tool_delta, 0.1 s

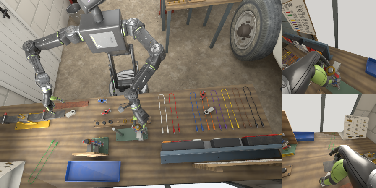R -698 959 351, 38 90 -23, -51 0 -86, 55, tips 15 -1 124, 15 95 125, 7 43 74, -10 40 66, -21 39 59. L -116 922 192, -28 89 -36, -80 0 61, 17, tips 15 -24 124, 15 -67 125, 7 -45 63, -10 -43 56, -22 -42 51. Base. Camera 1167, -10 91 41, 99 11 0

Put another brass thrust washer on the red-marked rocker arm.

R500500500500500500500t500500500i500500500m500500500r500500500l500500500 L499500502500500500499t500501500i500499500m500500500r500500500l501501501 B500500500
